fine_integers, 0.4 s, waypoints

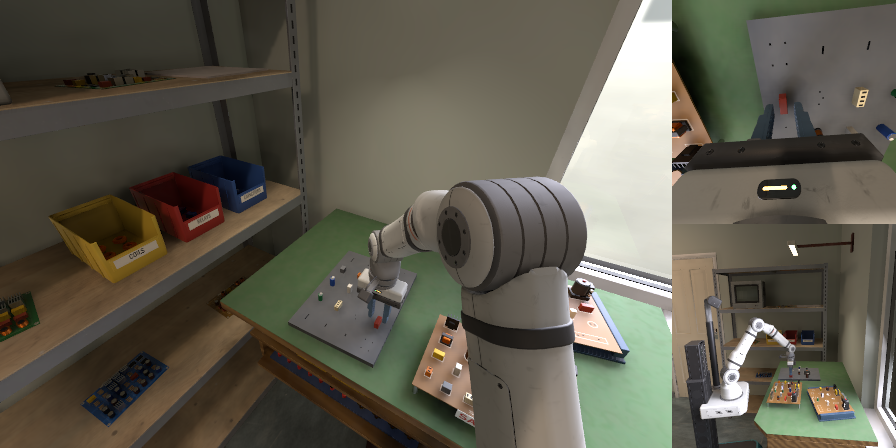R 529 222 54, 0 0 -100, 21 98 0, 28. Base. Camera 9 177 659, 81 25 -54, 30 -96 0
52897,22197,5368,-3349,-31236,-57,2828,0,0,0

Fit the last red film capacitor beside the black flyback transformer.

52907,22087,3038,-3342,-31242,-91,2828,-5,-1,1
